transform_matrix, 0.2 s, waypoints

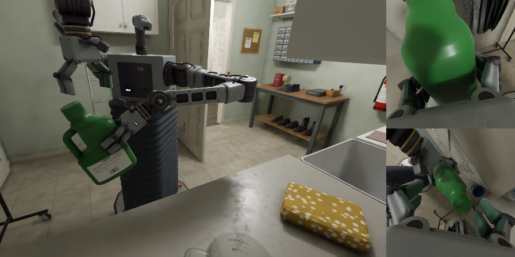R 577 135 1235, 0 0 -100, 98 -21 0, 112. L 559 151 1056, 59 -59 -55, -71 -71 1, 91. Camera 1041 598 1364, -89 -25 -39, -28 96 3
right matrix: 0.212 0.977 -0.003 0.577 0.977 -0.212 -0.002 0.135 -0.003 -0.002 -1.000 1.235; gripper: 0.112
left matrix: 0.395 -0.708 0.586 0.559 -0.386 -0.707 -0.593 0.151 0.833 0.008 -0.553 1.056; gripper: 0.091

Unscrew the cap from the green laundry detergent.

right matrix: 0.211 0.977 0.007 0.578 0.978 -0.211 0.001 0.134 0.003 0.006 -1.000 1.204
left matrix: 0.389 -0.708 0.590 0.559 -0.382 -0.706 -0.596 0.150 0.839 0.006 -0.545 1.060; gripper: 0.081
